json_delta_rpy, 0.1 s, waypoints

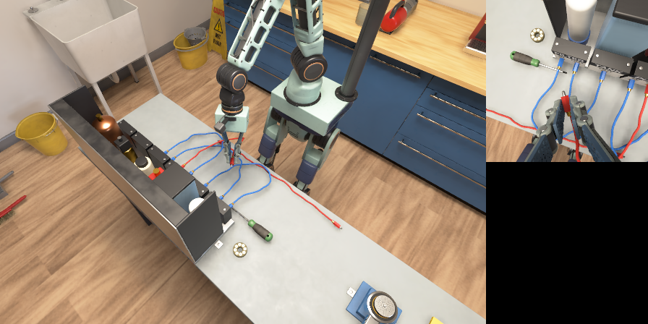R 446 3 204, 22 15 -96, 54 -84 0, 12. Base. Camera 831 409 976, -42 -39 -82, -66 75 -2

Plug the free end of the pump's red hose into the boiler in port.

{"arm": {"position": {"x": 7.3, "y": -73.4, "z": 21.8}, "rotation": {"roll": -0.3, "pitch": 0.1, "yaw": -9.1}, "grip": 0.00}, "base": {"forward": -0.2, "left": -0.8, "turn_left": 0.0}}
